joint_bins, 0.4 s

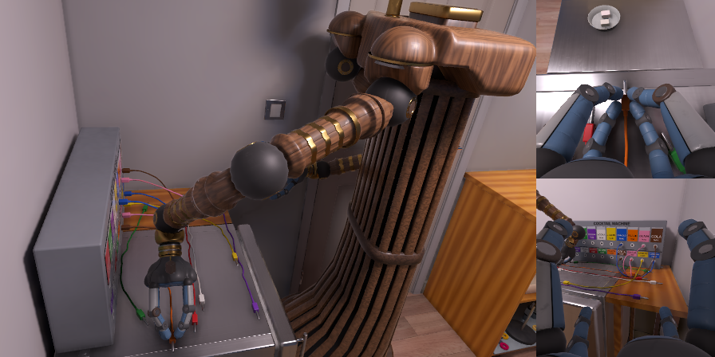R joints 5 -59 10 125 134 -52 3, 318 -180 155, 88 45 17, 44 -59 -68, 195, tips 0 -110 179, 109 0 179, 0 109 179, -109 0 179. L joints 44 84 -131 94 61 -93 -63, 594 489 25, -12 71 -70, 62 60 51, 17, tips 0 17 179, 19 0 179, 2 -20 180, -19 2 180. Torso joints 445. Base. Camera 485 1170 810, -11 -88 -45, -99 7 10

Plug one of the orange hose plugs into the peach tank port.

128 128 128 128 128 128 128 255 128 128 128 128 128 128 128 128 128 128 128 128 128 129 129 130 129 126 129 0 128 126 126 124 128 124 128 132 124 132 128 124 128 128 128 128
